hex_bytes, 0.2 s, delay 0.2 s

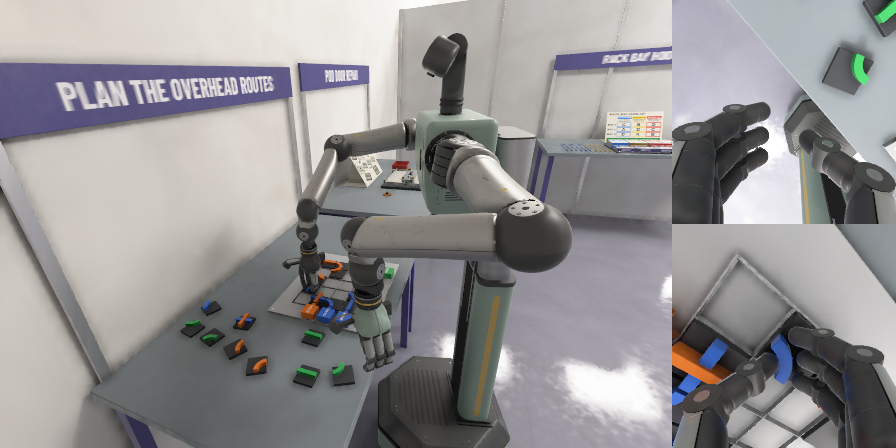R -131 693 992, -3 100 7, -40 -7 91, 15, tips 0 -14 143, 23 13 146, 0 19 147, -23 13 146. L 48 588 554, 3 100 -5, -36 5 93, 25, tips 0 22 144, 23 -20 146, 0 -20 146, -23 -20 146. Base. Camera 1550, -2 41 91, 100 6 0

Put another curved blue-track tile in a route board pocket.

7FC80A779800800800B8A8007DE80C8008008008007F180680080080083F84083B7FC7ED6E5CCC800800800800800800800800800800800800800800800
